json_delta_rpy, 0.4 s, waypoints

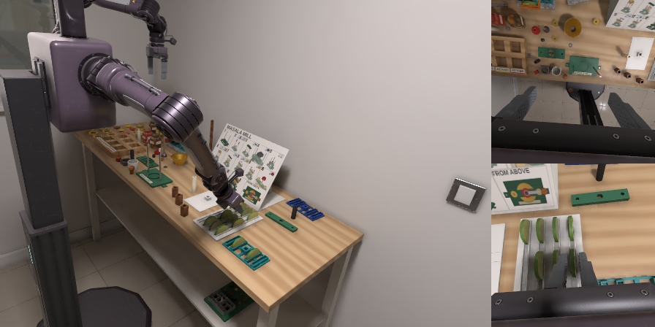R 448 -411 91, 62 1 -78, 1 -100 0, 17. L 445 198 494, 0 0 -100, 0 -100 0, 110. Base. Camera -267 -1113 721, 66 64 -40, 72 -68 10

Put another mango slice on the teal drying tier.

{"right": {"position": {"x": 86.0, "y": 109.5, "z": -12.0}, "rotation": {"roll": 0.0, "pitch": 0.1, "yaw": -0.5}}, "left": {"position": {"x": -0.3, "y": 0.5, "z": 0.2}}}
